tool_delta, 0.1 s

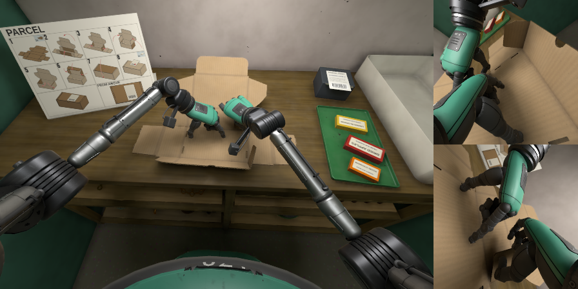R 57 498 466, 9 87 49, -70 -29 65, 24, tips 17 20 106, 17 74 107, 6 44 74, -9 40 66, -21 39 59. L -33 527 415, 1 100 2, -100 1 0, 69, tips 16 12 122, 15 -101 125, 6 -44 75, -10 -40 66, -21 -39 60. Base. Head 3 50. Camera 541, 0 81 58, 100 0 0

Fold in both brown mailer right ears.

R500501502500500500501t500499500i500500500m500500500l500500500 L501503512498501499485t503497501i499509502m500500501r500500500l500500500 B500500500
